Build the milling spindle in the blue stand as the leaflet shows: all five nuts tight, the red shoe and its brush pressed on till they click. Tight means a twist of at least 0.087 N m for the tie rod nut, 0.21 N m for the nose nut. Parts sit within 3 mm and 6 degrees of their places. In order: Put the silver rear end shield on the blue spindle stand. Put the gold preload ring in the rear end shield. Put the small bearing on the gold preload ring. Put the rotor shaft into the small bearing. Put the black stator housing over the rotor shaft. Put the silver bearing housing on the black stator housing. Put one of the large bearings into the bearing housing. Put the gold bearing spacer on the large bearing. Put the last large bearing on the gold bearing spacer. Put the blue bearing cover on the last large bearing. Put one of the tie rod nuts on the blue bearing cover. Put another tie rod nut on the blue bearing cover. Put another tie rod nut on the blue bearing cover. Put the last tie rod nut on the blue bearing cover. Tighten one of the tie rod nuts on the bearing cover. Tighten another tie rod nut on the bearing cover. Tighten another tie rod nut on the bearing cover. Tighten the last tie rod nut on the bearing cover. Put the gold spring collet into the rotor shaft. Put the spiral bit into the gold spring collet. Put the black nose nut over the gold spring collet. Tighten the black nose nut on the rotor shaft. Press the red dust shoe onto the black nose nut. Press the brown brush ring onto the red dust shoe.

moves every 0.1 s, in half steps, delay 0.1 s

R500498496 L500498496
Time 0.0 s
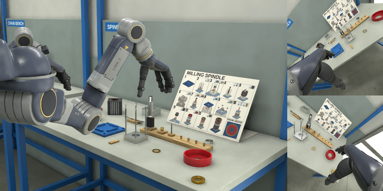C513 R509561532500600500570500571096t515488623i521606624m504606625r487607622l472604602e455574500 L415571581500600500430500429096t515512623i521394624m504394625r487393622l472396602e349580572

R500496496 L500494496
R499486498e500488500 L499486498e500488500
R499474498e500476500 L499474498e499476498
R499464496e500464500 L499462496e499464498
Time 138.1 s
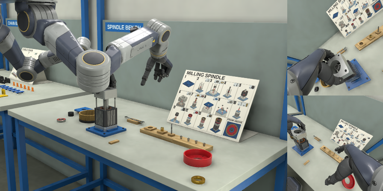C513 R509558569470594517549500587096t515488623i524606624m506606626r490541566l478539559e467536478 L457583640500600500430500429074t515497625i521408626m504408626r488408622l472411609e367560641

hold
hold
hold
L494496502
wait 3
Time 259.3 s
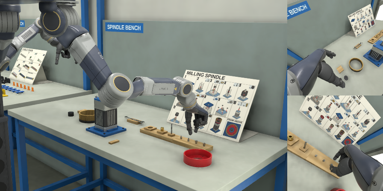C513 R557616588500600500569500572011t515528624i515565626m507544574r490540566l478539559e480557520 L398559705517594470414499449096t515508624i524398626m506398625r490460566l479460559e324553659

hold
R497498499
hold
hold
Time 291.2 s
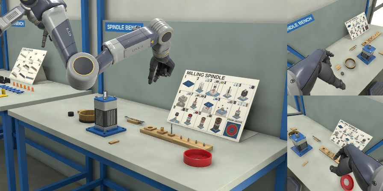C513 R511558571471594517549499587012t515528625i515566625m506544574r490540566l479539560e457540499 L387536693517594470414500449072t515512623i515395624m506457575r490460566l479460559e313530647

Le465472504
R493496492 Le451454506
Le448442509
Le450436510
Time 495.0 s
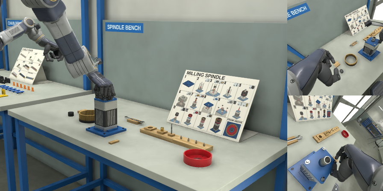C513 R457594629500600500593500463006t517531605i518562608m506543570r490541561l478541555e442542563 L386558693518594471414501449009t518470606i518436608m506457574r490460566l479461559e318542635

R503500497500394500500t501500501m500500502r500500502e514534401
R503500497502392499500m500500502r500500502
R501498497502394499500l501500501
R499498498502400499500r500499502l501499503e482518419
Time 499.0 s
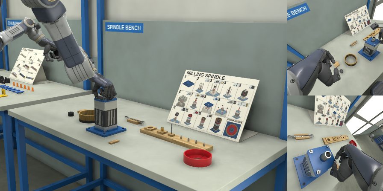C513 R458594629500600500600500496006t518532606i518562607m507543570r490539562l478539555e443546554 L386558693518594471414501449009t518470606i518436608m506457574r490460566l479461559e318542635

R501500497500396500500i500495500
R502500499500398500500t500502500i500494500
R502500499502406499500t500498499i500499499e486512433
R501502497502438499500t500502498i501495497m500500499r500500498l500500499
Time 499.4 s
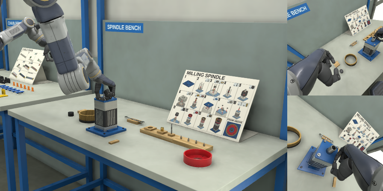C513 R458594629500600499568500573000t518535607i518557609m507543574r490540566l479539560e442552531 L386558693518594471414501449009t518470606i518436608m506457574r490460566l479461559e318541635

R501504497500474500500t501507495i502491494m500500497r500500497l500500497
R499504496501496502500t501510494i502489493r500500497l501500497
R499504496501510502500m500500497r500500497
R499502496500530500500t501511495i502488493m500500497r500500497l501501498
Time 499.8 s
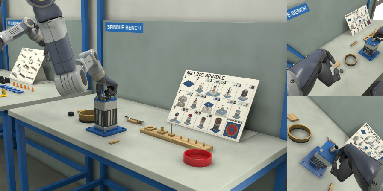C513 R458594629500600500562500579000t518536605i518557607m507543571r490540563l479539557e441553529 L386558693518594471414501449009t518470606i518436608m506457574r490460566l479461559e318541635

R496504495498552501500m500500497l500500498
R496504495498578501500m500500497r500500497l500500498
R497504497500598500500m500500497l500500498
R497504499500606500500t503510495m500500497r500501497l500501498
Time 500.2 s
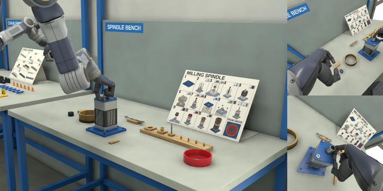C513 R458594628500600500593500536000t515537605i527554607m507543567r490540560l479540554e443551540 L386558693518594471414501449009t518470606i518436608m506457574r490460566l479461559e318541635

R499504498500608500500e506466609
R499502498498608501500t506511495m500500497r500501498l500501498
R500502496498608501500
R500502494498608501500t503510496i495493496m500501498r500501498
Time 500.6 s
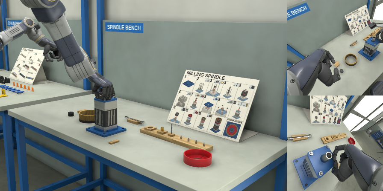C513 R457595630500600501591500459000t517538604i525552606m507543564r490541558l478541552e442543562 L386559693518594471414501449009t518470606i518436608m506457574r490460566l479461559e318542635

R499500492497600499500r500501499l500501499
R498500488498568501500t501505498i498499500m500500502r500500501l500500501
R494500485498530501500t500497502i499506502m500500506r500499504l501498503
R493498486498506501500t500492504i498512503m500498508r500499509l500498505
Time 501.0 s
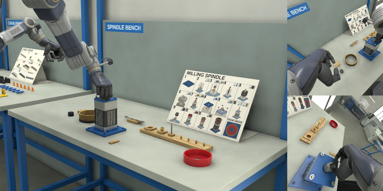C513 R458594630500600500561500421000t518539604i520551605m507544566r490541558l478541553e439536574 L387559693518594471414500449009t518470606i518436608m506457574r490460566l479461559e318542635

R491498488500494500500t500492502i498513503m500499508
R491498488500472500500t500494501i498512503m499500506l500500502
R495498491500448500500i498507502l501500502
R502498495500422500500i499501500m500501501e525532441
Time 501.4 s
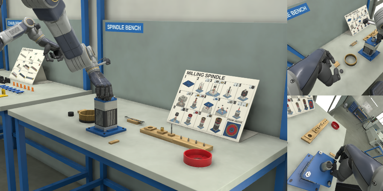C513 R457594628500600500576500435008t518532607i518565608m506543574r490540566l478539557e439540568 L386558693518594471414501449009t518470606i518436608m506457574r490460566l479461559e318542635

R506500498500404500500i500498500l500500502
R503502497500396500500l500500502
R503500497500394500500
R501498497500394500500
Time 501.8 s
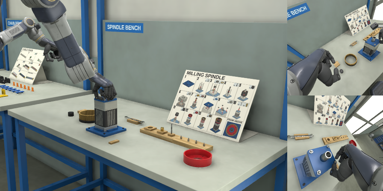C513 R458594628500600499600500506008t518531607i518564609m507544574r490540566l479539559e444548549 L387558693518594471414501449009t518470606i518436608m506457574r490460566l479461559e318542635

R497498499500394500500e493526402
R496498501503396501500i501497499
R494498507503402501500i501496498
R493500509502434499500i501495498
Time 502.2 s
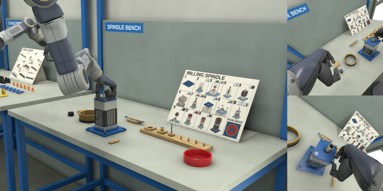C513 R459594627500600500575501567009t518531607i517565609m507544574r490540566l479539559e442552533 L387558692518594471414501449009t518470606i518436608m506457574r490460566l479461559e318542635

R490500508502472499500i501496498
Ri501496498
hold
hold
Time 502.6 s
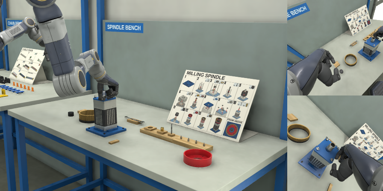C513 R460594628501600501559499580007t518531607i518562608m507544574r490540566l479539559e440553528 L387558693518594471414500449009t518470606i518436608m506457574r490460566l479461559e318542635

R491502499e511496502
R492502496
R496502495498498501500i501498498
R496502495
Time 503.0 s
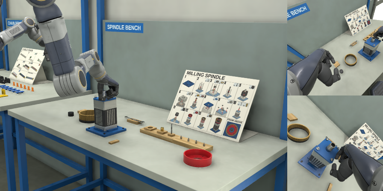C513 R460594627501600500559499581007t518531607i518562608m507544574r490540566l479539559e440553528 L387558693518594471414501449009t518470606i518436608m506457574r490460566l479461559e318542635

R497500497
R506500493i499501501
R508500493i499502502
R507502491
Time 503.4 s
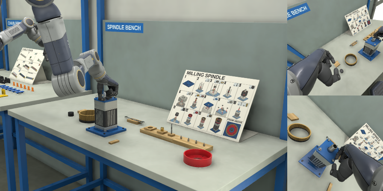C513 R460594627500600500559500581007t518531607i518562607m507544574r490540566l479539559e440553527 L386558693518594471414501449009t518470606i518436608m506457574r490460566l479461559e318542635

R507500491
R505500492
R504500494
R502500495
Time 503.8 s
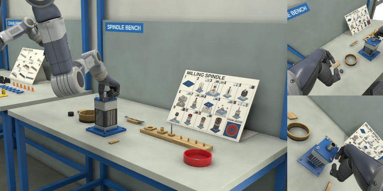C513 R461594626500600500559500581007t518531607i518562608m507544574r490540566l479539559e439553527 L386558693518594471414501449009t518470606i518436608m506457574r490460566l479461559e318541635

R504498494
R504498492
R504496494
R502492495
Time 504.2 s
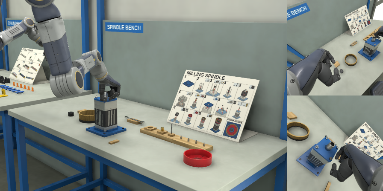C513 R462594626500600500559500581007t518531607i518562608m507544574r490540566l479539559e439553526 L386558693518594471414501449009t518470606i518436608m506457574r490460566l479461559e318541635

R500490496
R499490496
hold
hold
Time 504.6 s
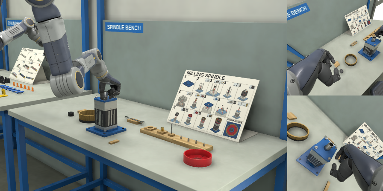C513 R462592625500600500559500581007t518531607i518562608m507544574r490540566l479539559e439553526 L386558693518594471414501449009t518470606i518436608m506457574r490460566l479461559e318541635

hold
R496500501500506500500
R493500503500514500500
R489498506500520500500
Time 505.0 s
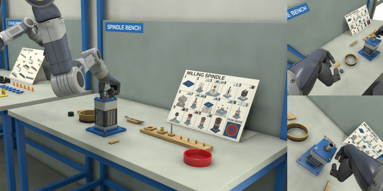C513 R461592626500600500563500578007t518531607i518562608m507544574r490540566l479539559e439553527 L386558693518594471414501449009t518470606i518436608m506457574r490460566l479461559e318541635

R486498507500526500500
R484498508500526500500
R486500507500522500500
R491506504500516500500
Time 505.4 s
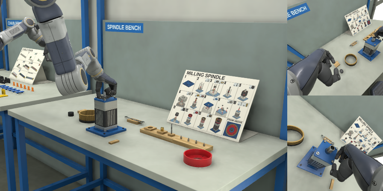C513 R458592628500600499576500565007t518531607i518562608m507544574r490540566l479539559e442552532 L386558693518594471414501449009t518470606i518436608m506457574r490460566l479461559e318541635

R496508500500510500500
R497506497
hold
hold
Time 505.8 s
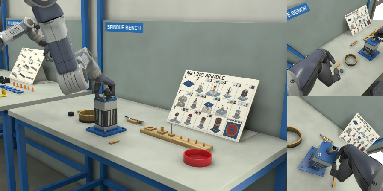C513 R457594629500600499579500562007t518531607i518562608m507544574r490540566l479539559e442552534 L386558693518594471414501449009t518470606i518436608m506457574r490460566l479461559e318542635

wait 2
R503504497502500499500t500504500i501496500
R503506497t500505500i501495500
Ri501495500
Ri500495500
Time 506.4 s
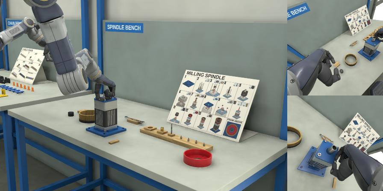C513 R458594629500600500579500562001t518535607i519558608m507544574r490540566l479539559e441552533 L386558693518594471414501449009t518470606i518436608m506457574r490460566l479461559e318541635

Rt500497500i499500500
Rt500501498i500497498m500500499r500500499l500500499
R500502496t501506496i502494496m500500497r500500497l500500497
Rt501509495i502491495l501500497
R499500496501504502500m500500497r500500497
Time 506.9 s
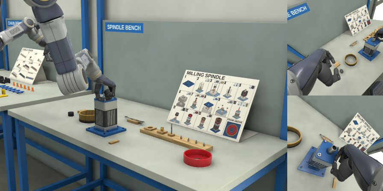C513 R458595629500600500579500562000t518535606i519557607m507544572r490540563l479539557e441552533 L386558693518594471414501449009t518470606i518436608m506457574r490460566l479461559e318541635

R499500496501534502500t500509496i501490495m500500497r500500497l501501498
R499500496500566500500m500500497l500500498
R499500496500580500500m500500497r500500497l500500498
R499500496500584500500m500500497r500500497l500500498e512474583
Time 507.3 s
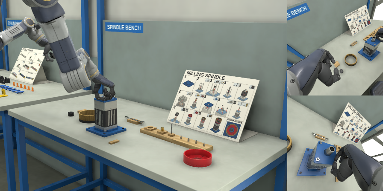C513 R458594629500600501597500526000t517535606i518557608m507544568r491540560l479540554e443550543 L386558693518594471414501449009t518470606i518436608m506457574r490460566l479461559e318542635

R499500496500584500500
R497500497500584500500m500500497r499501497l500501498
R497500497501582502500
R497500497501576502500t502506497i502492496r500501499
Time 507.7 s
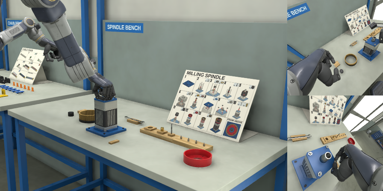C513 R457594629500600501593500463000t517535606i518557608m507544565r490541557l479540552e442544560 L386558693518594471414501449009t518470606i518436608m506457574r490460566l479461559e318542635

R497500497500552500500t501502499i501497499m500500501r500500501l500500501
R497500497500524500500t500499500i500501500r501499501
R499498498501502502500t499497500i499502500l500499501
R501496497501490502500t499496501i499503500m500500501
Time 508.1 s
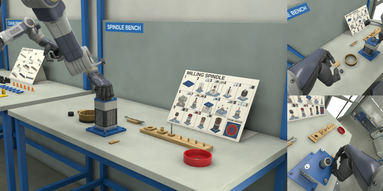C513 R457594629500600500581500442001t517535606i519558608m507544565r491540558l478540553e440541566 L386558693518594471414501449009t518470606i518436608m506457574r490460566l479461559e318542635

R501496497500470500500t500497500i500503500
R503498497500448500500i500502500
R503500497502428499500i500502500m500500503r500500502l501500502e522526438
R503498497502418499500t501504501i500495500m500500508r499500508l501499507
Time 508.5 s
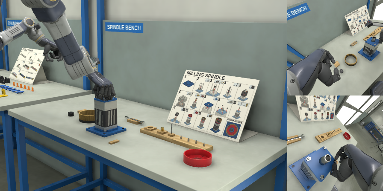C513 R457594629500600500597500475006t517532606i518561608m507544567r491540558l478540553e443545557 L386558693518594471414501449009t518470606i518436608m506457574r490460566l479461559e318542635

R502498495500414500500
R502500495500412500500
R501500497502412499500t500503500i501495500e494524417
R500500500502418499500t500500499i501498499
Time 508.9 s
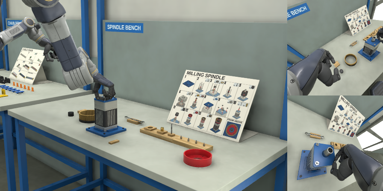C513 R458594628499600500592501540000t518535607i518557609m507544574r490540566l479539560e444551539 L386558693518594471414501449009t518470606i518436608m506457574r490460566l479461559e318542635

R499502498502446499500t500501497i501496497m500500498r500500498l500501498
R499504496502476499500t500503498i501494497m500500497r500500497l500500498
R499504496500496500500m500500497l500500497
R499504496500510500500t500504499m500500497r500500497l500500497
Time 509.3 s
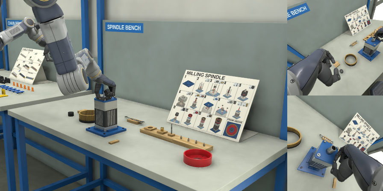C513 R458594629500600501579500561000t518535606i519556608m507544571r490540563l479539558e442552533 L386558693518594471414501449009t518470606i518436608m506457574r490460566l479461559e318542635

R499504496500530500500t500505498i501494497m500500497
R496504495498552501500i501493496m500500497r500501498
R496506495498572501500t501506498m500500497r500501498l500501498
R496506495498584501500t501507497i501492495r500501498
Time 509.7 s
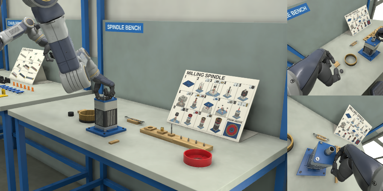C513 R458594629500600501595500531000t517535606i519556608m507544568r490541561l478539555e443550542 L386558693518594471414501449009t518470606i518436608m506457574r490460566l479461559e318542635

R497504497498590501500e506470590
R497504497500592500500t502508497i502491495m500501498r500501498l500501498
R497504497500590500500
R495504498498584501500t502507497i502492496
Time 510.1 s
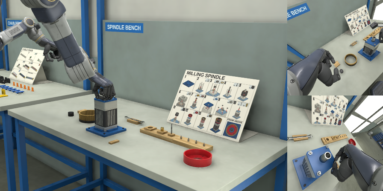C513 R458594628500600501594500466001t517535606i519556608m507545565r490542558l478541553e443544560 L386558693518594471414501449009t518470606i518436608m506457574r490460566l479461559e318542635

R496504500498558501500t500502499i500497499m500499501r500500501l500500501
R497502499500526500500t500499500i500501500r500499501
R497500499501506502500t500497501i499502500
R499498496500494500500t500495502i499503500l500499501
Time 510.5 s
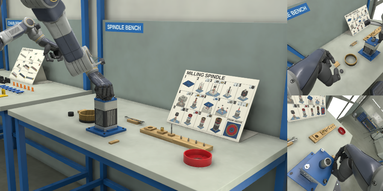C513 R457594629500600501582500443002t517534606i519558608m507544566r490541559l478541554e441541566 L386559693518594471414501449009t518470606i518436608m506457574r490460566l479461559e318542635

R499496496500472500500t500497500i499504500
R500496496500448500500
R500498496500428500500i500503500m500500504r500500502l501500502e520524439
R502500495500416500500m500500506r500498503l501499504
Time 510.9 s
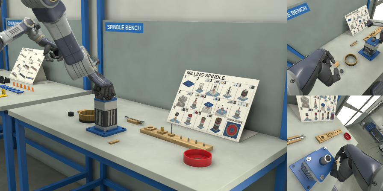C513 R457594629500600500597500476007t517531606i518562608m507544567r490541560l478540555e443545557 L386558693518594471414501449009t518470606i518436608m506457574r490460566l479461559e318542635

R502500495502412499500t501500501m499500506r500498503
R501498497502410499500m499500504r500499503
R501498497499410498500l500500502e494522417
R502498499501416497500
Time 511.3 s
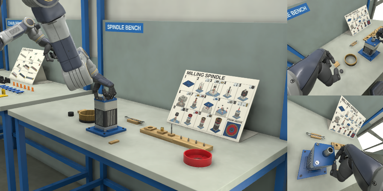C513 R458594628500600500591500542007t517531607i518563608m506543573r490539564l479539558e443551539 L386558693518594471414501449009t518470606i518436608m506457574r490460566l479461559e318542635

R499498498502448499500m500500501r500500502
R499498498502482499500r500501502
hold
R501502497500500500500
